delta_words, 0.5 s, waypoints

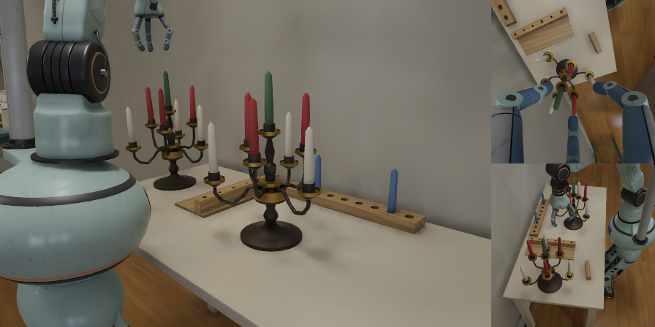R -301 -53 1283, 1 100 1, -99 1 11, 70, tips 0 -43 147, 37 21 146, -38 22 147. Base. Camera 1172, -1 26 96, 100 3 0

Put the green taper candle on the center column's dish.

R left 3 down 15 near 25 tipnear 1 open 1t500500500i500500501m500500500 B500500500
